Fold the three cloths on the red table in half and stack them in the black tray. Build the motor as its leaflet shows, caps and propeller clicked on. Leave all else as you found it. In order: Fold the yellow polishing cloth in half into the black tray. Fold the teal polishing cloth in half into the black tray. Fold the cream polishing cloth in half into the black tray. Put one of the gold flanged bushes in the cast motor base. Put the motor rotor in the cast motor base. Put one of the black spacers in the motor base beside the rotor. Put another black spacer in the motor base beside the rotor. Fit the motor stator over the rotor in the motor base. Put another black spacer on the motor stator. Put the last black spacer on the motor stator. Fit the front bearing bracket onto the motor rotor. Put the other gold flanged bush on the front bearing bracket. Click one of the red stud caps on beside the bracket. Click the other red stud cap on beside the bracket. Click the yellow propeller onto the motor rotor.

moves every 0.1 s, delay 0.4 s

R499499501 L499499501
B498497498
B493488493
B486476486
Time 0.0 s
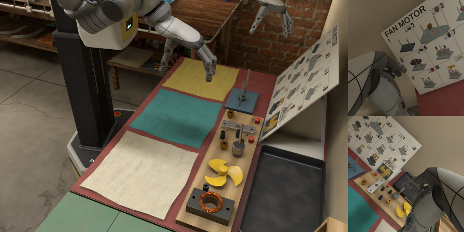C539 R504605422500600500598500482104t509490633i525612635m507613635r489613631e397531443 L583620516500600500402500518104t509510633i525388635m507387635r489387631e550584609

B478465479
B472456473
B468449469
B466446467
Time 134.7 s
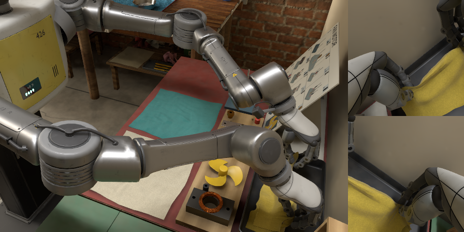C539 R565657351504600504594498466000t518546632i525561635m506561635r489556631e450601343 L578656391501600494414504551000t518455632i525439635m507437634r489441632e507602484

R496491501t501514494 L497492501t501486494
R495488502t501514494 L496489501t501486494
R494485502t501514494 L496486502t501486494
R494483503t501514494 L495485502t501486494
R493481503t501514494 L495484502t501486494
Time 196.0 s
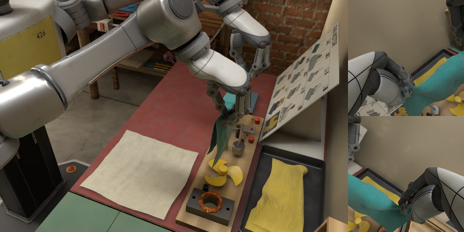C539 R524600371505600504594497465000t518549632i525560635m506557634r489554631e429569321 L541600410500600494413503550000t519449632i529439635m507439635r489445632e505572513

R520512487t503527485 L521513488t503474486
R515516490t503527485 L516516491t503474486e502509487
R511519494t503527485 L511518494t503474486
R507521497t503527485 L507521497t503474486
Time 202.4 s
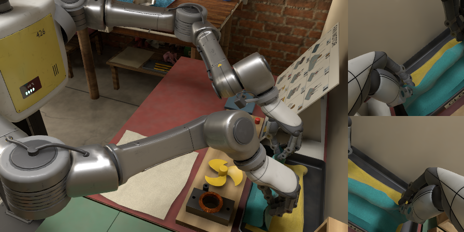C539 R553650355505600504594497465000t518549632i525560635m506557634r489554631e442598330 L567652396500600494414503551000t519449632i529439635m507439635r489445632e509602495

R507506496t503527485 L507505497t503474486
R508507496t503527485 L507505498500500500500t503474486
R508507497500500500500t503527485 L507505498t503474486
R507507497500500501500t503527485 L507506497500500501500t503474486
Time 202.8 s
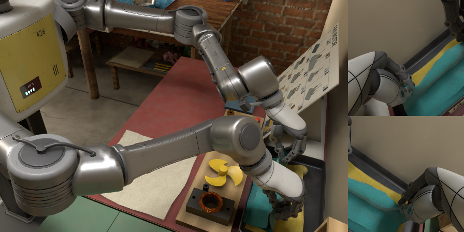C539 R556653353505600504594497465000t518549632i525560635m506557634r489554631e444600332 L570654395500600494414503551000t519449632i529439635m507439635r489445632e508603492

R507507497t503527485 L507506497501501501500t503474486
R507507497500500501500t503527485 L507506497t503474486
R506507496t503527485 L506505498t503474486
R505505497t503527485 L505505498500500500500t503474486
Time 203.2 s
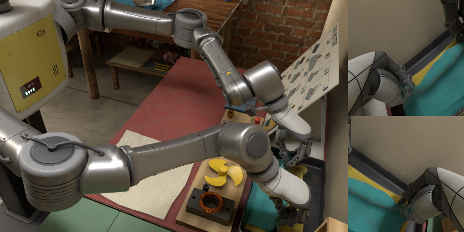C539 R560656352504600504594497465000t518549632i525560635m506557634r489554631e446602336 L574656393500600494414503551000t519449632i529439635m507439635r489445632e508604488

R503505498501501500500t503527485 L504504498500500501500t503474486
R502503499t503527485 L503502499t503474486
R501501499500500500500t503527485 L501501500t503474486
Rt503527485 Lt503474486
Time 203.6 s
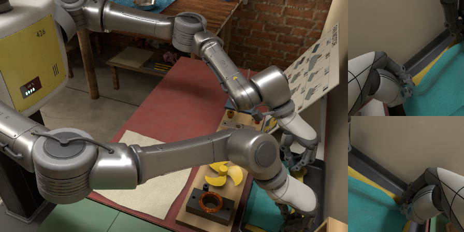C539 R563659350503600504594499465000t518549632i525560635m506557634r489554631e449603341 L577659392498600495415501552000t519449632i529439635m507439635r489445632e507605484

Rt503527485 Lt503474486
R498499501t503527485 Lt503474486
Rt503527485 Lt503474486
Rt503525487i497482492m500493497 Lt502477488i493518493
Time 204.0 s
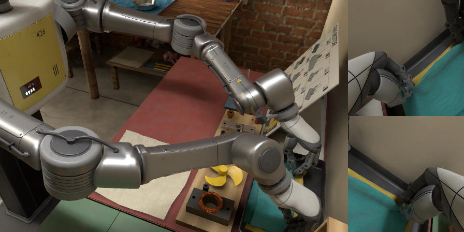C539 R565661349502600505593500464000t518549632i525560635m506557634r489554631e450605343 L579661391497600495415500552000t519449632i529439635m507439635r489445632e506606481

R498500501t501513495i498489496m500497499r500503500 Lt500489495i495511496m499506498r500497500
Rt499497501i499498499m500503501r500507500 L499500500t498505501i496503499m499501499r500493500
R498500500t498487502i499505500m500508501r500510500 L500500500t497515502i499497499m500495500r500490500
R499500500t498489502i499502500m500505501r500506500 L501500500t498512502i499500499m500498500r500495500
R500500500t498488502i500505501m500506501r500506500 L501499500t498513502i500495500m500495501r500495500
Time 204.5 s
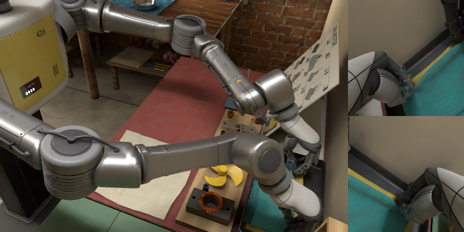C539 R565661349502600505594500465000t518549632i525560635m506557634r489554631e451605343 L579661392497600495415500552000t519449632i528438636m507439635r489445632e506606481

R501499500t499496500i500502500m500502500r500502500 L502498499t499504501i500498501r500498500
R502497499t499496500i500504500m500505500r500505500 L503497498t499505500i500495500m500495500r500495500
R502495499t500499500i500502500m500501500r500502500 L504496498t500501500i500498500m500498500r500497500
R502494499t499496500i500505500m500504500r500504500 L504494498t499504500i500495500m500495500r500495500
